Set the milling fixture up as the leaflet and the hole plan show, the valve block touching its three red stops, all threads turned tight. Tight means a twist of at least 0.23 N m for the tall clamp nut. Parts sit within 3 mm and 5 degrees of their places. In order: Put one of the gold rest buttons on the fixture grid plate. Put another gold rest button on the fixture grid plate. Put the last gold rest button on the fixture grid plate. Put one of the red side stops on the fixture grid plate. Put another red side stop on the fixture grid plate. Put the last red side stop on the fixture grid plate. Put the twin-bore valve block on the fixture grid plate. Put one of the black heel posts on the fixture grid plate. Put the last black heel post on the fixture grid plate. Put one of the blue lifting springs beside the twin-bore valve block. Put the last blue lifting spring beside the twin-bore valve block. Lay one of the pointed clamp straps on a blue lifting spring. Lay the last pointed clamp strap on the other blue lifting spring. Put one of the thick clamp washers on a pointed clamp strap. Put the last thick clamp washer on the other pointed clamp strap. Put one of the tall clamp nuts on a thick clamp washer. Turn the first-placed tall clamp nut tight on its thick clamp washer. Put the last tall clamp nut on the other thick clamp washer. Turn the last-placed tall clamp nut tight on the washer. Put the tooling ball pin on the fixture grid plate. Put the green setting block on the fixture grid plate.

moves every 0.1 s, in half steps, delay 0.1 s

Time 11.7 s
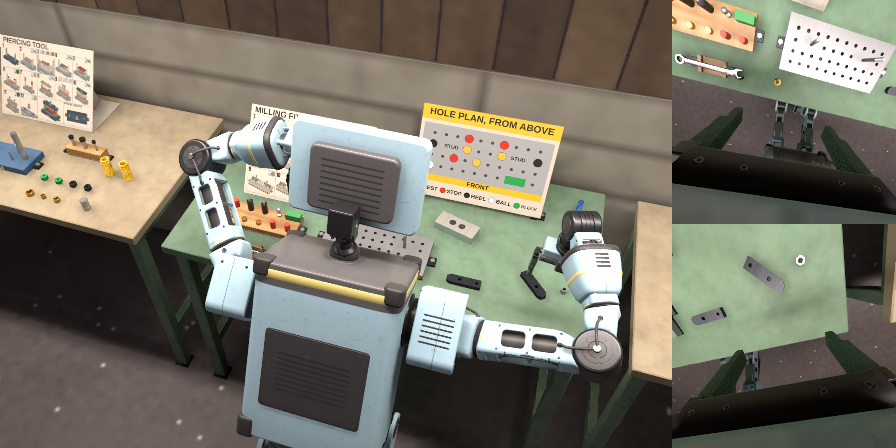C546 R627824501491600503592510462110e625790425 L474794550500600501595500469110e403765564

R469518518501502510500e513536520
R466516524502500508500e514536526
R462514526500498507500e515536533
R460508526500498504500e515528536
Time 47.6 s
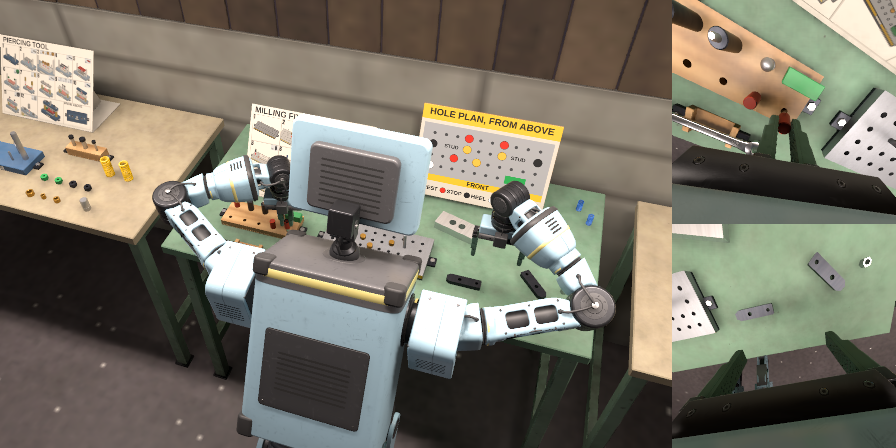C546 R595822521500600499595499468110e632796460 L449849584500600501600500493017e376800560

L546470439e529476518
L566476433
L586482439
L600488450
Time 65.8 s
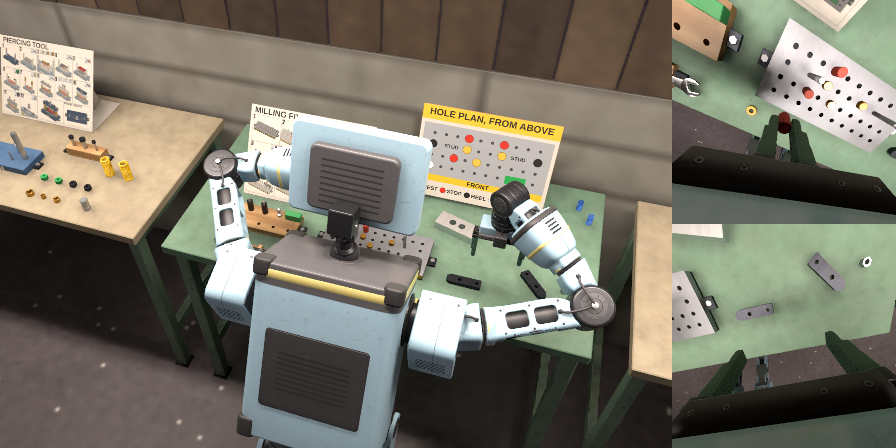C546 R595822521500600499595499468110e632796460 L490833565499600501600501493017e415786576

L606514512e602504503
L605520521e598510498
L601528528e594514493
L591536536
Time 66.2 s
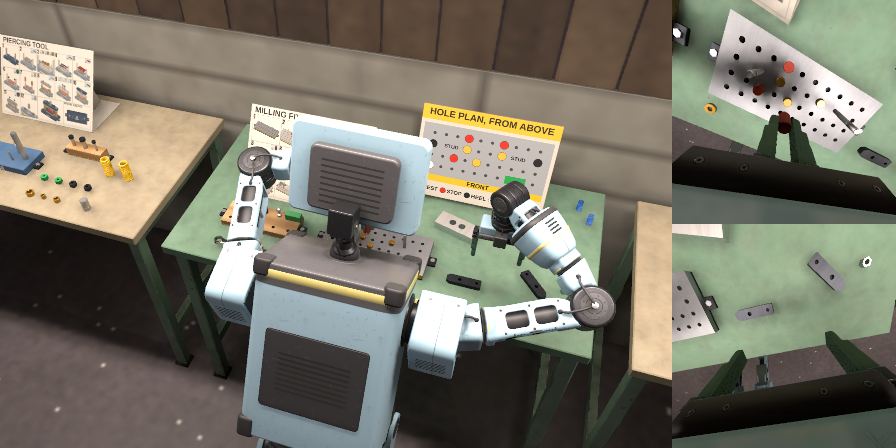C546 R595822521500600499595499468110e632796460 L513836567499600500600501493017e438786577

L574542540
L551546535
L530544528
L513528517
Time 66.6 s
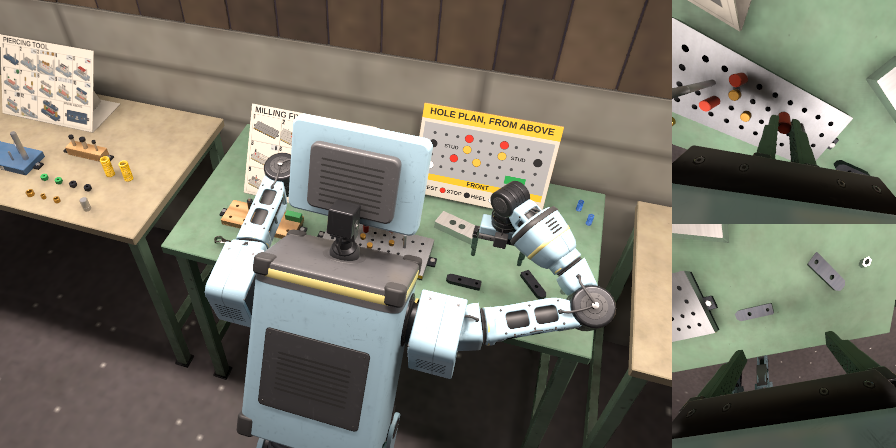C546 R595822521500600498595499468110e632796460 L530844574500600500600500493017e453792575

hold
L499500502
hold
hold
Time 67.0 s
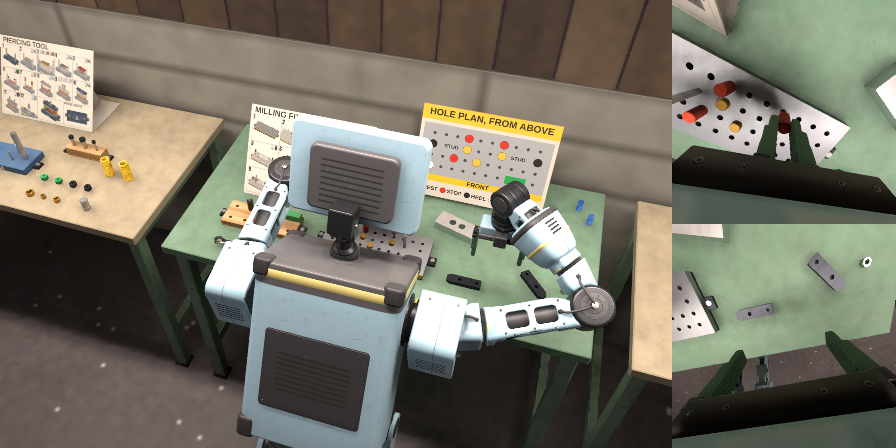C546 R595822521500600499595499468110e632796460 L531848576500600501600500493017e455794575

hold
L500504500
L499510497
L499514497
L498514499
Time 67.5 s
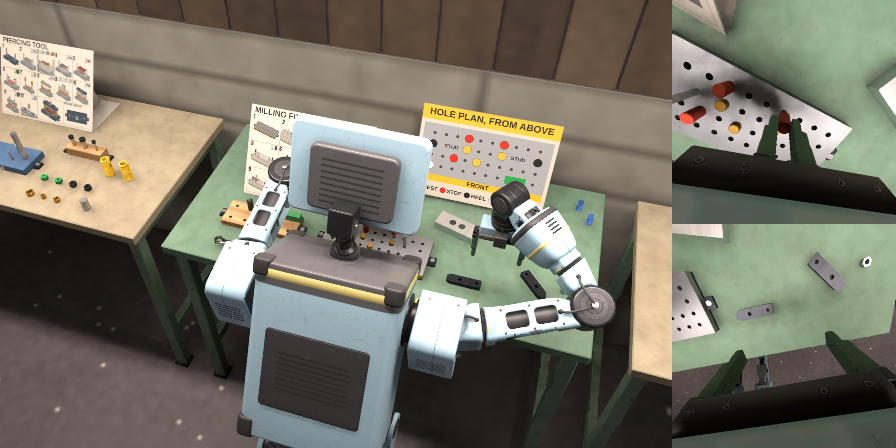C546 R595822521500600499595499468110e632796460 L531850576500600500600500493017e455794575

L500514500
L500516500
L500514500
L499512497
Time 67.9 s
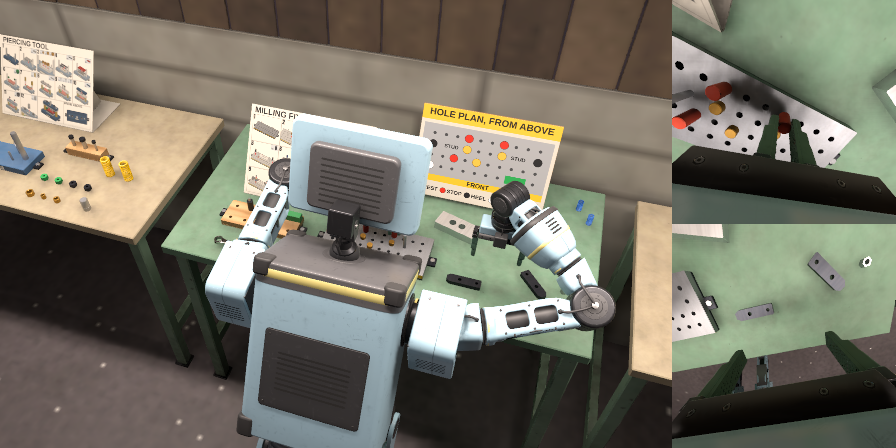C546 R595822521500600499595499468110e632796460 L531853576500600500600500493017e455796575

hold
hold
L500502500500500500512
hold
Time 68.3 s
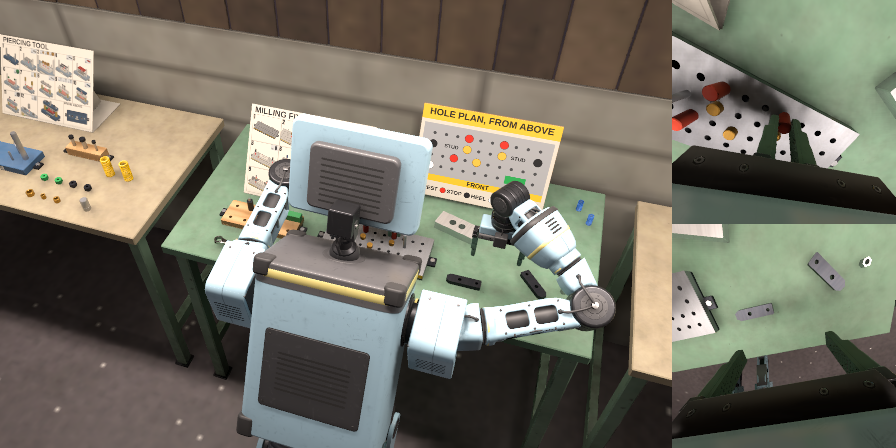C546 R595822521500600499595499468110e632796460 L531854576500600501600500493017e455797575

hold
hold
R498500503500498500466 L500496500
R494494520500490500500 L498478499
R492492542500480500500 L493460496
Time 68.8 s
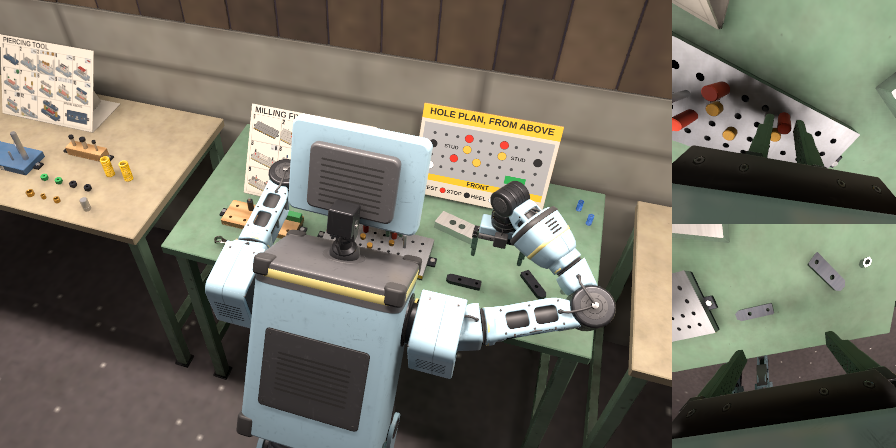C546 R595822521500600499595499469106e632796460 L531854576500600501600500493029e455797576

R487504572501466498500 L474456486
R482522595501456498500 L451460473
R477536608500446500500 L428462468
R477544611502440501500e473508592 L410464469e418474510
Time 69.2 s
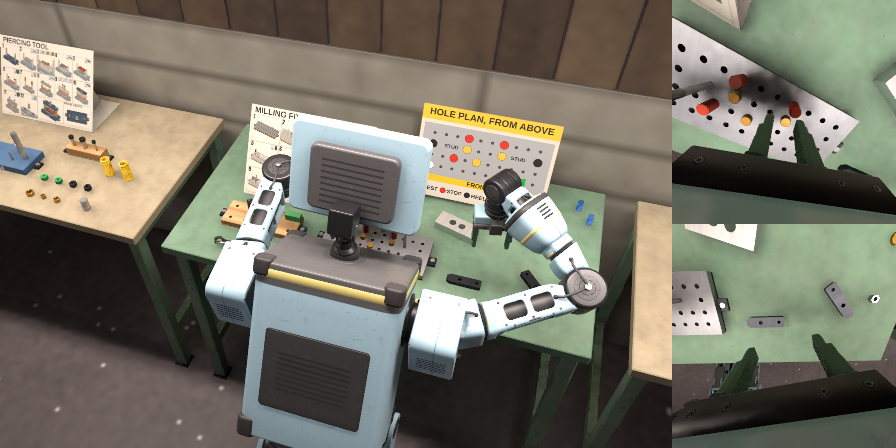C546 R592823535501600499600499491076e630795474 L525845572500600501600500493029e449792576

R479550612503436499500e469510590 L399464472e407472505
R480552610503434499500e464512586 L397466475
R478556609503434499500 L396468481
R479560608503436499500 L395470486
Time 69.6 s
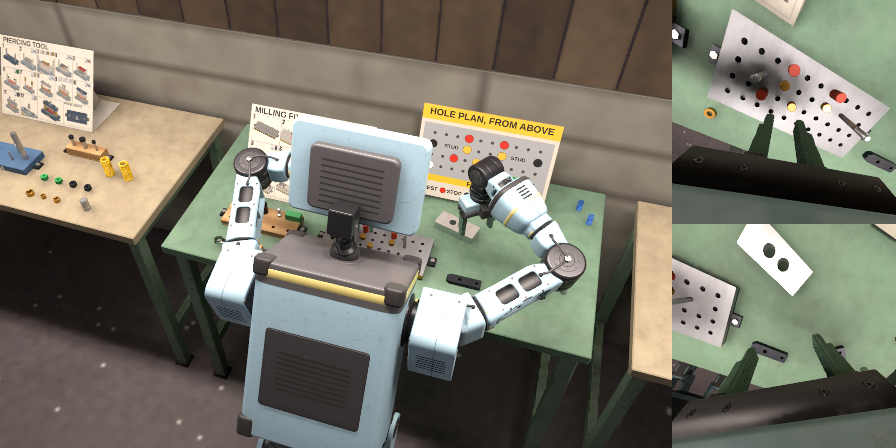C546 R587833559501600499593500537076e623797494 L505838566501600502600499493029e430787578

R482564600503442499500 L395470490
R484564589503450499500 L394472495e397492475
R488558568501460498500 L392472498e393496468
R491548544501472498500 L393474501e394506461
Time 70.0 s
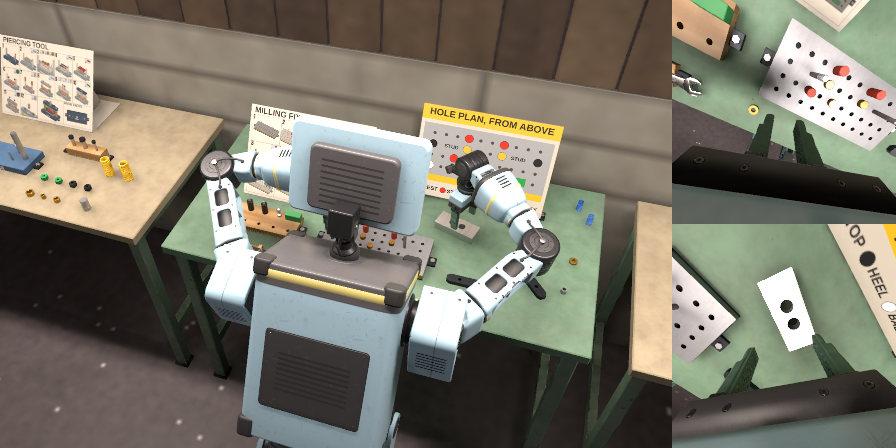C546 R583847580501600499569500572076e613802510 L483831564501600501600499493029e407786574

R496530521503486499500 L392476505e397512454
R501510506 L394476511e401514447
L395478516e407516441
L395482524e414522438
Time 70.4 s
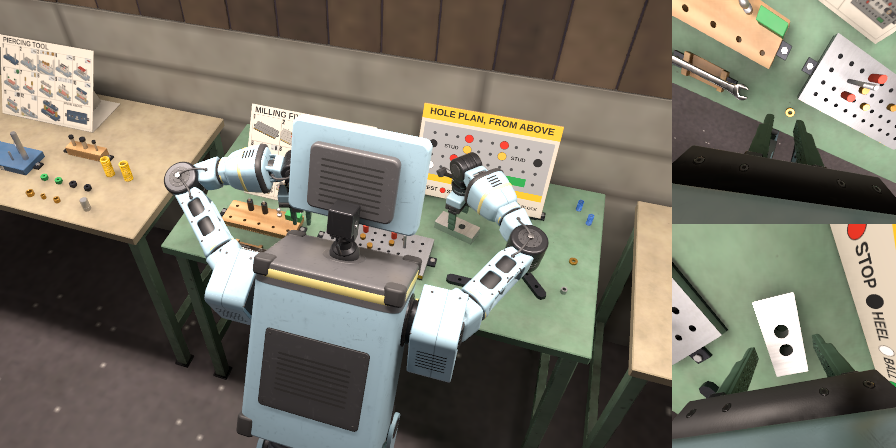C546 R582853586501600500559500581076e610805514 L460826565501600501600499493029e385788564

L398488530e427526440
L408494537e438526444
L433504538
L456512536
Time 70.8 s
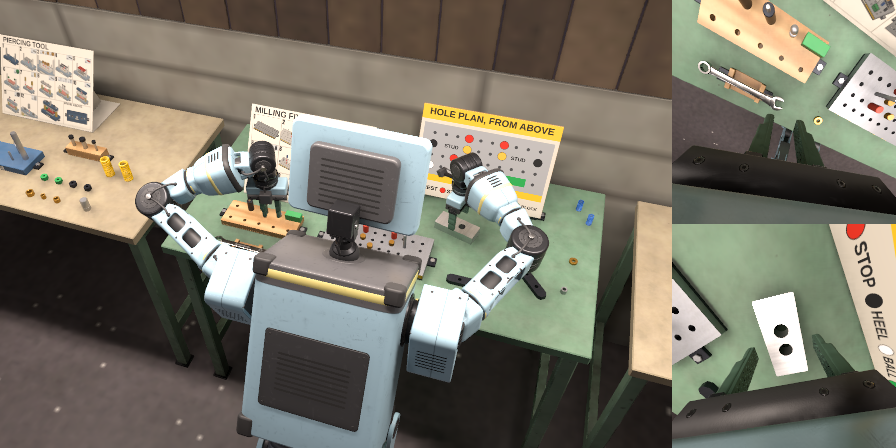C546 R582853586501600500559499580076e610805514 L439824570501600501600499493029e368793551

L479512522
hold
R500500500
L500500500
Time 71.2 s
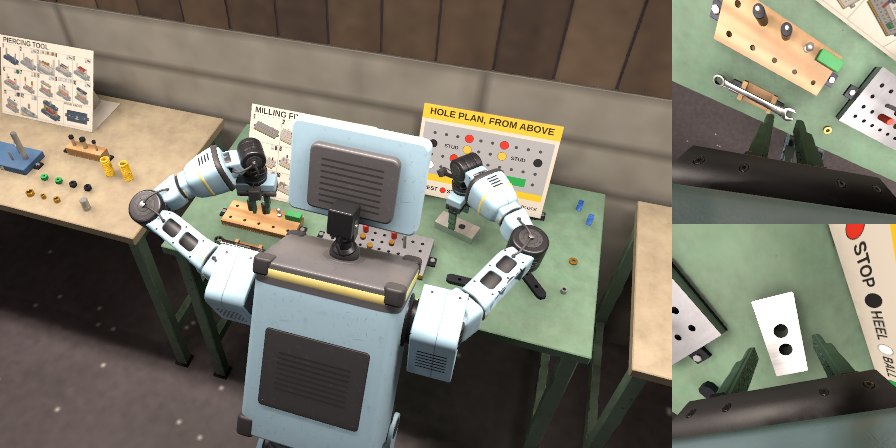C546 R582853586501600500559499580076e610805514 L433825575500600500600500493029e365795548

R499502502
R500514500
R500530500
R500538500
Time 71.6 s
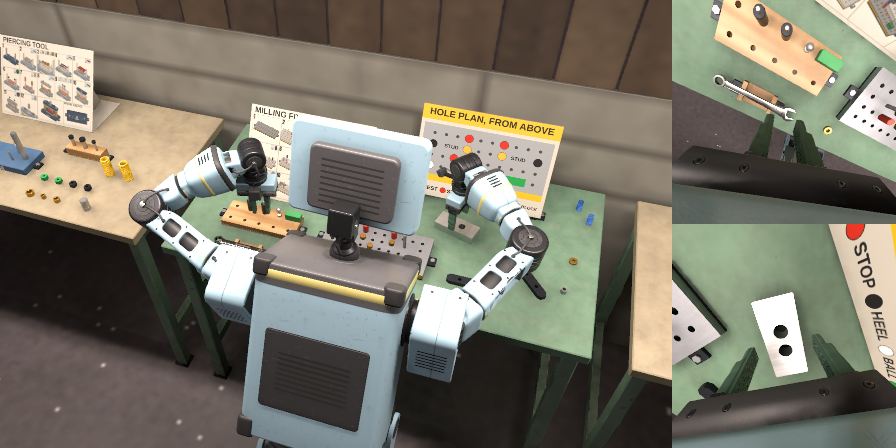C546 R582854586501600500559499580076e610805514 L433825575500600501600500493029e365795548

R500540500
R500528500
R501516498
R500504500
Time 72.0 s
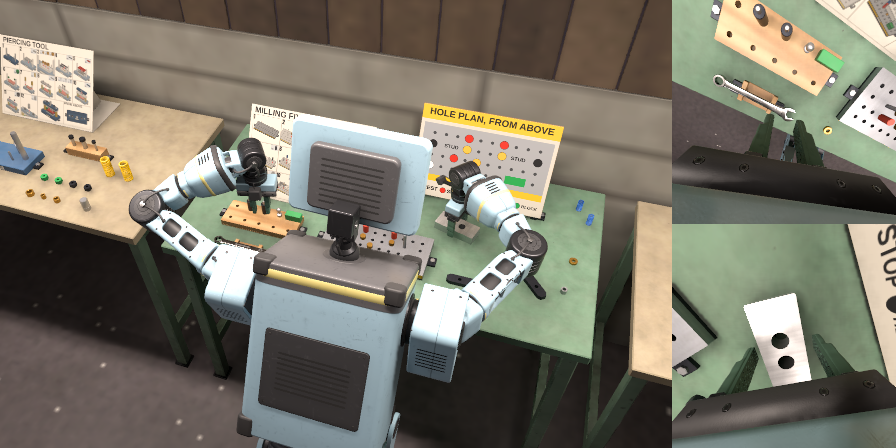C546 R582862586501600500559499580076e610809514 L433825575500600501600500493029e365795548

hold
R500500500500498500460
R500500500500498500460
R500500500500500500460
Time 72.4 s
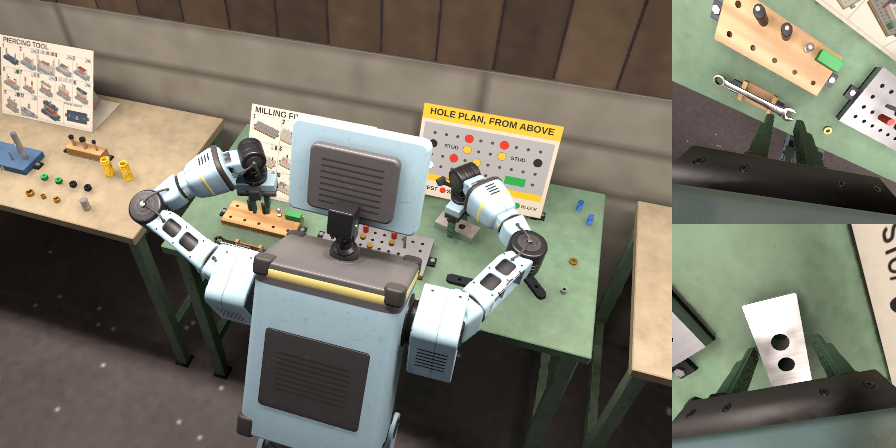C546 R582863586501600500559499581072e610810514 L433825575500600501600500493029e365795548

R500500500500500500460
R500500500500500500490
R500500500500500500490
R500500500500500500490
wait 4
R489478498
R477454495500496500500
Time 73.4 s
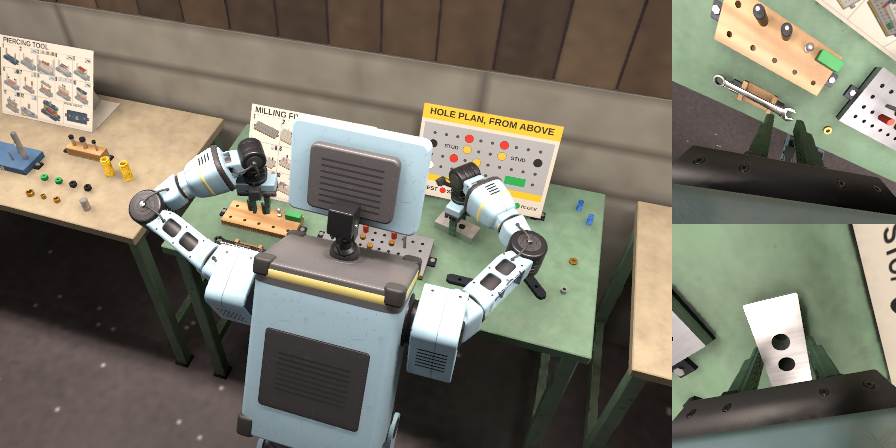C546 R582863586501600500559499581056e610810514 L433825575500600501600500493029e365795548

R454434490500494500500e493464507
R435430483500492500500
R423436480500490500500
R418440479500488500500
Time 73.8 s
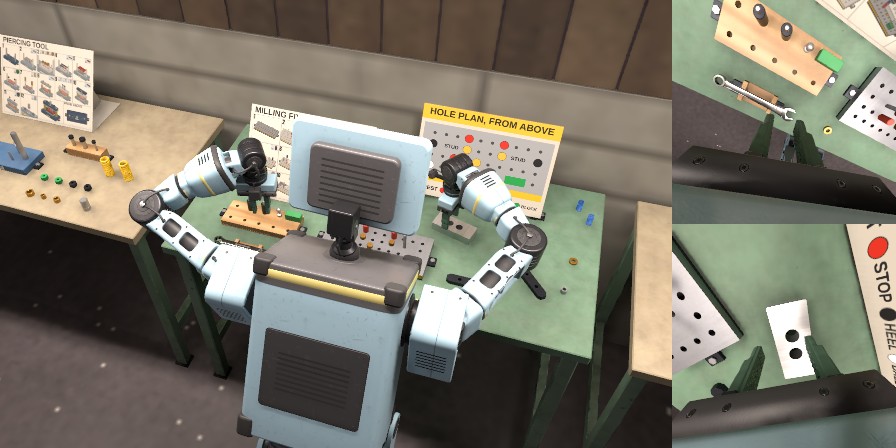C546 R573851583501600500556499583057e609804515 L433825575500600501600500493029e365795548

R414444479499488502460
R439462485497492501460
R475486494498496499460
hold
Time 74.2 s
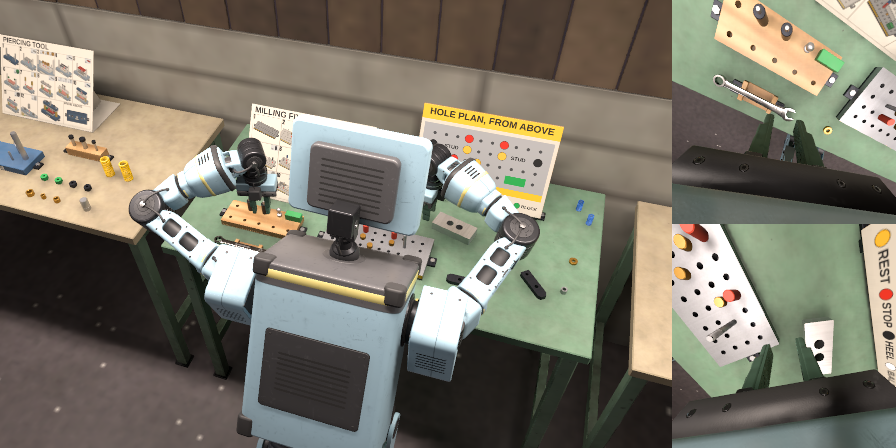C546 R557839580501600500549499587026e603799519 L433825575500600501600500493029e365795548

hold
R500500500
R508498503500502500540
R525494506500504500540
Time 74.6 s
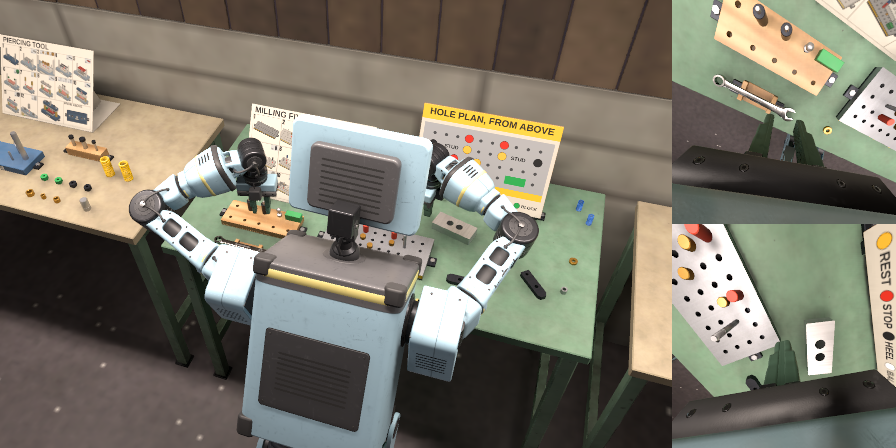C546 R557839579502600500549499587000e603799520 L433825575500600501600500493029e365795548

R547504511500506500540
R566522516500506500540
R574542518500508500540
R573552520500510500526
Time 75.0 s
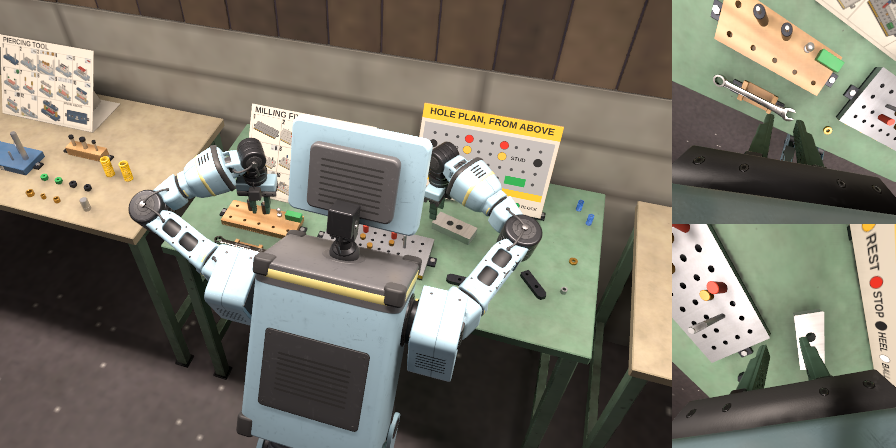C546 R566841582502600500552499585049e606800517 L433825575500600501600500493029e365795548

R561554515500510500500
R543548511500508500500
R526536504
R511516502
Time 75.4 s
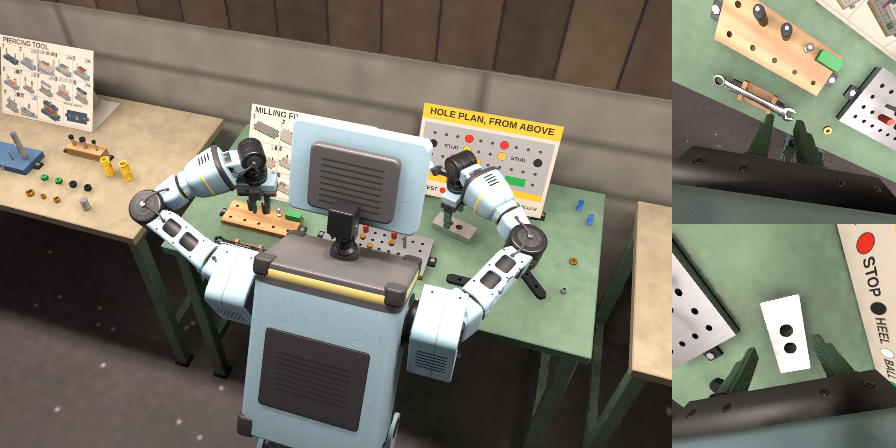C546 R579852585501600499558500582075e609805515 L433825575500600501600500493029e365795548

R502504501
hold
hold
R500512500e501498498
R500526500
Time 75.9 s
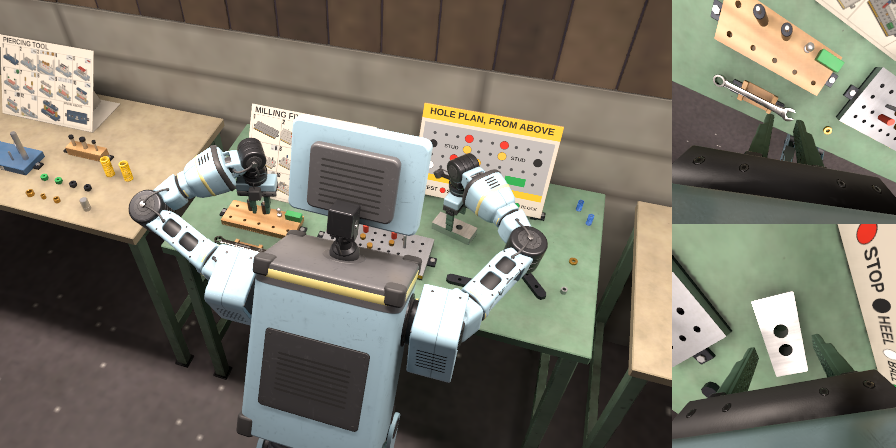C546 R580854585501600499558500582075e609807514 L433825575500600501600500493029e365795548

R500536500
R500538500
R500528500
R500516500
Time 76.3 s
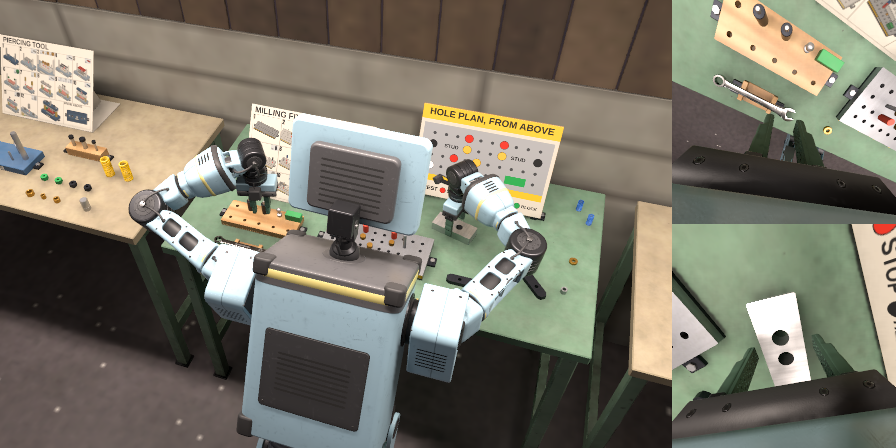C546 R580861585501600499558500582075e609809514 L433825575500600501600500493029e365795548

hold
hold
R500500500502500501460
R500500500502500501460
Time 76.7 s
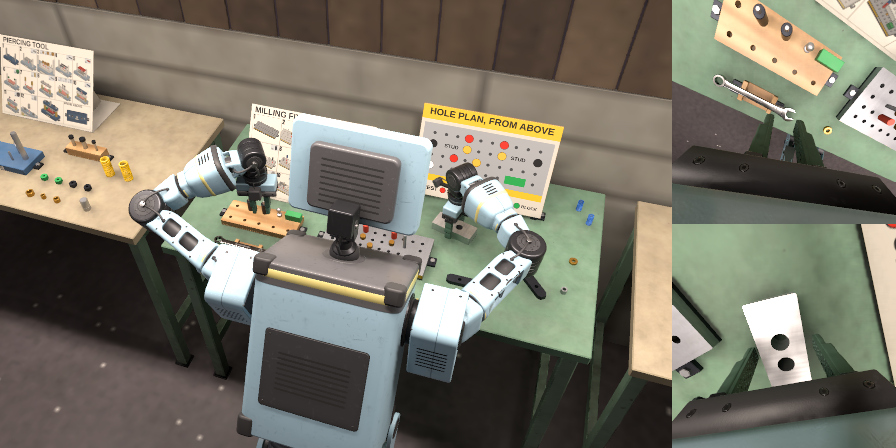C546 R580863585501600499558500582075e609810514 L433825575500600501600500493029e365795548

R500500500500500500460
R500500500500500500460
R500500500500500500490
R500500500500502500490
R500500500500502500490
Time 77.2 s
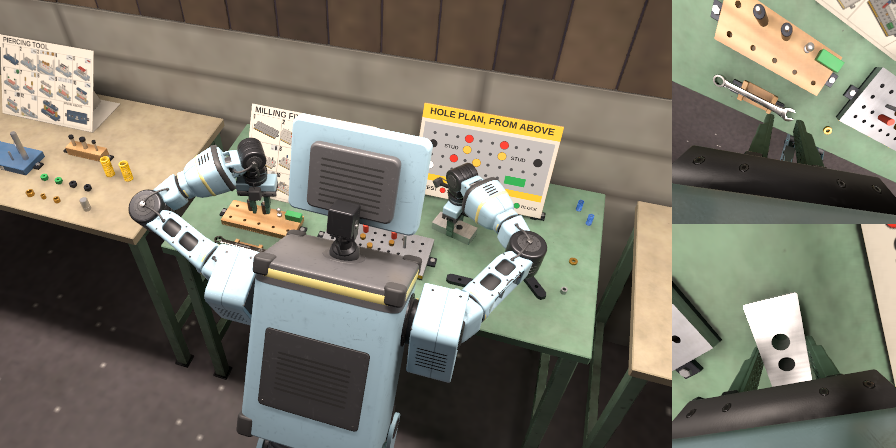C546 R580863585501600500558500582056e610810514 L433825575500600501600500493029e365795548

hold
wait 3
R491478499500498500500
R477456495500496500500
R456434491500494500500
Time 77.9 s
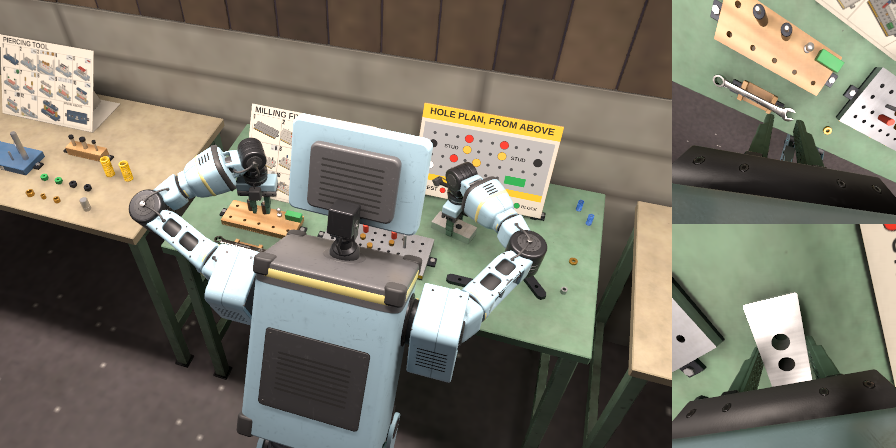C546 R579860585501600500558500582056e610810514 L433825575500600501600500493029e365795548

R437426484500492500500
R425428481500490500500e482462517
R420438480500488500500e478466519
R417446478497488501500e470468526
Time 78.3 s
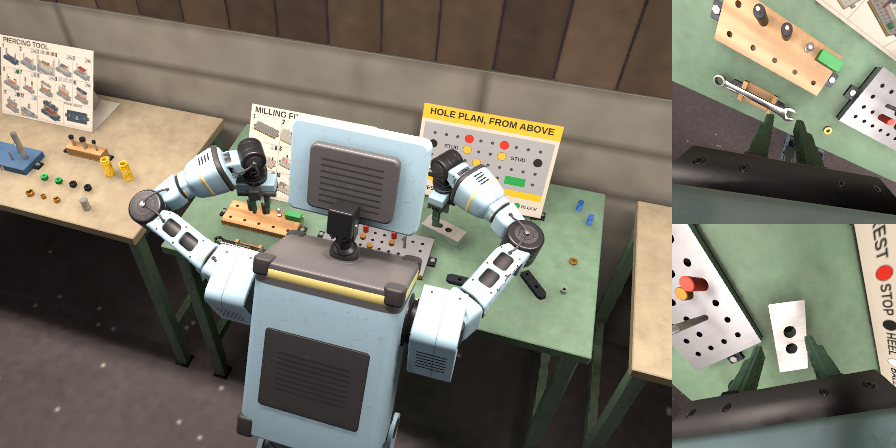C546 R565845581501600500552499585052e607803517 L433825575500600501600500493029e365795548

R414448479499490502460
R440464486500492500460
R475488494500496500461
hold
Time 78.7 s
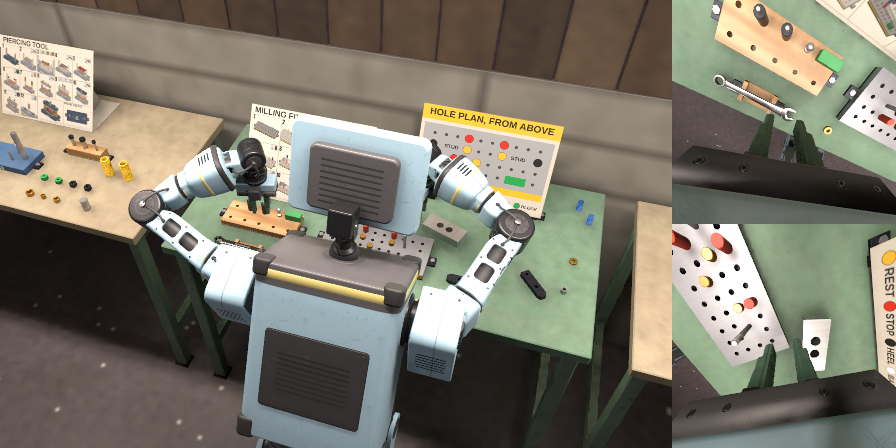C546 R550836578501600500546499589017e601797521 L432825575500600501600500493029e365795548

hold
R500500500
R508500503500502500540
R525500506500504500540
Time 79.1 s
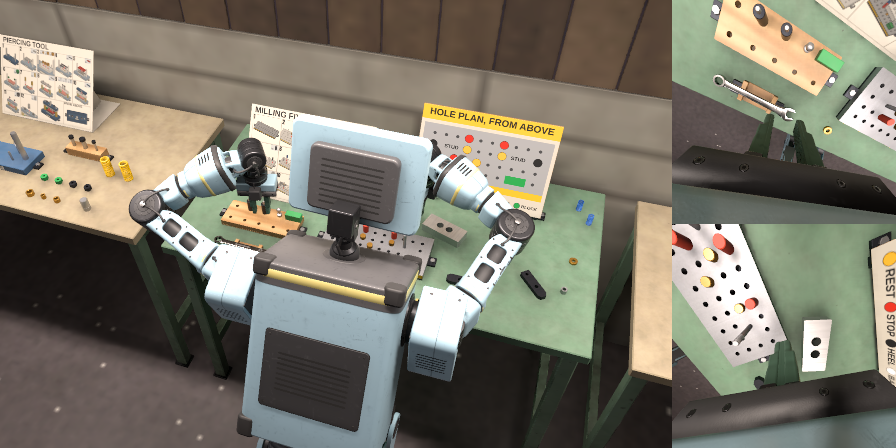C546 R550836578501600500547499588000e601797521 L433825575500600501600500493029e365795548

R546512510500510500540
R561532515500514500540
R568550517500516500539
R566560516500518500500
